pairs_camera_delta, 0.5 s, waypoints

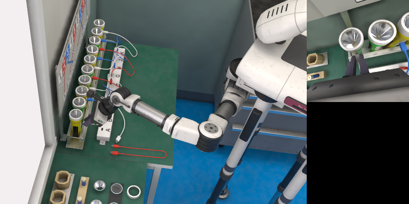R -273 82 1725, -67 45 59, 8 -75 66, 11. Base. Camera 2285, 12 -65 -75

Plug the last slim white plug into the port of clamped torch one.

position x=-11 y=-2 z=+0 rotation rx=+0.4 ry=+0.1 rz=+0.1 grip=-11 | base forward=+0 left=+0 turn_left=+0.0
